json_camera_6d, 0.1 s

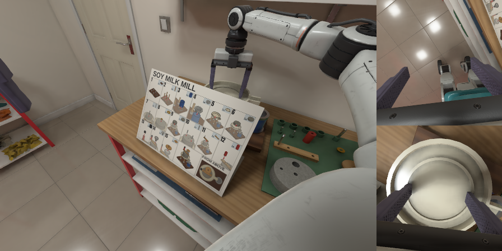R 159 -139 632, 0 73 68, 98 15 -15, 112. L -299 -10 187, 0 73 68, 87 -34 37, 128. Base. Head -30 43. Camera 493, 0 -73 -68
{"right": {"position": [0.159, -0.139, 0.632], "rotation": [0.210, -0.663, 0.719, 0.978, 0.146, -0.151], "gripper": 0.112}, "left": {"position": [-0.299, -0.010, 0.187], "rotation": [-0.502, -0.592, 0.631, 0.865, -0.342, 0.367], "gripper": 0.128}, "base": [0.000, 0.000, 0.000], "head": [-0.525, 0.752]}

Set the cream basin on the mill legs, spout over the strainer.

{"right": {"position": [0.159, -0.133, 0.637], "rotation": [0.208, -0.660, 0.722, 0.978, 0.150, -0.145], "gripper": 0.123}, "left": {"position": [-0.299, -0.011, 0.187], "rotation": [-0.502, -0.591, 0.632, 0.865, -0.341, 0.367], "gripper": 0.128}, "base": [0.000, 0.000, 0.000], "head": [-0.525, 0.752]}
